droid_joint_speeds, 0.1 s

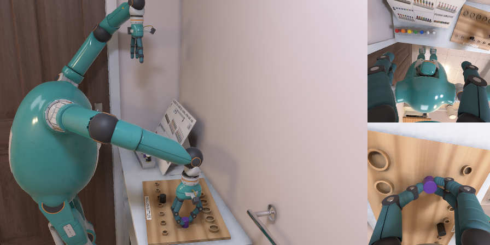R joints 72 95 -89 83 -73 68 0, 382 -567 39, -6 1 -100, -100 0 6, 16, tips 0 -17 144, 12 17 146, -12 17 146. L joints 148 37 -84 62 -42 114 -24, 339 -4 528, 0 0 -100, 0 -100 0, 126, tips 0 75 145, 12 -74 147, -12 -74 147. Torso joints 486. Base. Camera 30 -1487 723, 32 89 -32, 94 -33 3

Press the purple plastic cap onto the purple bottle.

[0.00, 0.00, 0.00, 0.00, 0.00, 0.00, 0.00, 0.98, 0.000, 0.000, 0.000, 0.000, 0.000, 0.000, 0.000, 0.000, 0.000, 0.00, 0.00, 0.00, 0.00, 0.00, 0.00, 0.00, 0.00, 0.000, 0.000, 0.000, 0.000, 0.000, 0.000, 0.000, 0.000, 0.000, 0.000, 0.000, 0.000, 0.00]
